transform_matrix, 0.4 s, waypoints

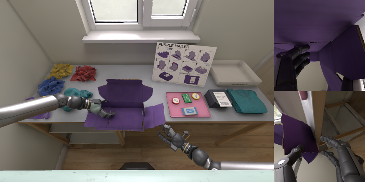R 376 -155 765, 68 68 -28, -29 -9 -95, 92, tips 0 -52 145, 23 12 147, 0 57 147, -23 12 147. L 509 161 798, 14 -82 -56, 99 8 14, 54, tips 0 39 145, 23 -34 144, 0 -33 147, -23 -33 147. Base. Head 0 52. Camera 124 -2 1480, 62 0 -79, 0 -100 0
right matrix: 0.674 -0.291 0.679 0.376 -0.727 -0.095 0.680 -0.155 -0.134 -0.952 -0.276 0.765; gripper: 0.092; thumb: 0.000 -0.052 0.145; index: 0.023 0.012 0.147; middle: 0.000 0.057 0.147; ring: -0.023 0.012 0.147
left matrix: 0.070 0.988 0.140 0.509 0.569 0.076 -0.819 0.161 -0.819 0.137 -0.557 0.798; gripper: 0.054; thumb: 0.000 0.039 0.145; index: 0.023 -0.034 0.144; middle: 0.000 -0.033 0.147; ring: -0.023 -0.033 0.147
base: 0.000 0.000 0.000
head: -0.001 0.908

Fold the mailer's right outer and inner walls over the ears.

right matrix: 0.669 -0.495 0.554 0.368 -0.641 -0.007 0.768 -0.112 -0.377 -0.869 -0.322 0.797; gripper: 0.102; thumb: 0.000 -0.062 0.145; index: 0.023 0.011 0.147; ring: -0.023 0.011 0.147
left matrix: 0.087 0.984 0.155 0.508 0.580 0.077 -0.811 0.165 -0.810 0.161 -0.564 0.784; gripper: 0.051; thumb: 0.000 0.036 0.145; index: 0.023 -0.035 0.147
head: -0.003 0.906
